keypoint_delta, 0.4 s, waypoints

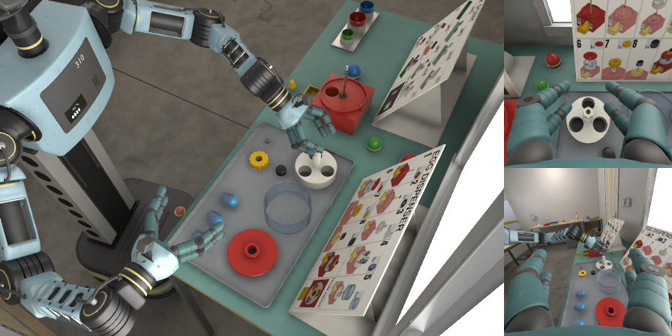R -171 731 382, 52 7 85, 84 13 -53, 112, tips 19 -66 131, 19 66 131, -19 66 131, -19 -66 131. L 107 906 671, 67 60 -42, -54 1 -84, 48, tips 19 32 131, 19 -32 131, -19 -33 131, -19 33 131. Base. Camera 1061, -6 83 55, 100 7 0

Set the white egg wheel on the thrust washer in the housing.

R500500500 L501522500504500508494501491t500495500i500505500m500506500r500495500 B500500500
